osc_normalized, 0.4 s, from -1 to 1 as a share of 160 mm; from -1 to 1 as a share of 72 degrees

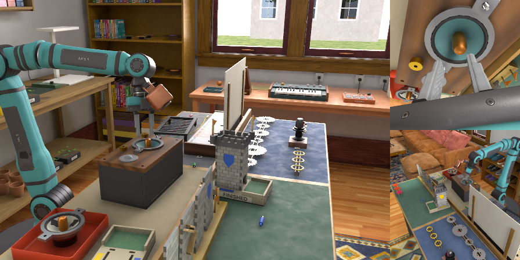R 472 -137 191, 7 -29 -96, 94 35 -4, 35. Base. Camera 697 -1325 604, -4 95 -32, 100 5 0

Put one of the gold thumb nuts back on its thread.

[-0.143, -0.108, 0.004, 0.010, 0.087, 0.494, 0.36, 0.000, 0.000, 0.000]
